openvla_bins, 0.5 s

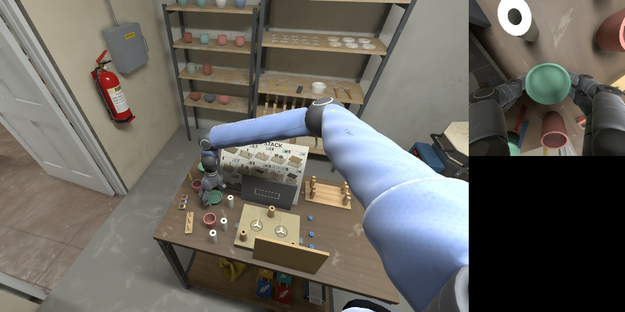R -102 206 1057, 0 73 68, -72 48 -51, 69, tips 0 -46 176, 15 45 178, -15 45 178. Base. Camera 905, 0 -73 -69

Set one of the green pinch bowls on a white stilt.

130 116 111 128 125 126 90 128 130 128 128 126 127 128 125 127 128 128 128
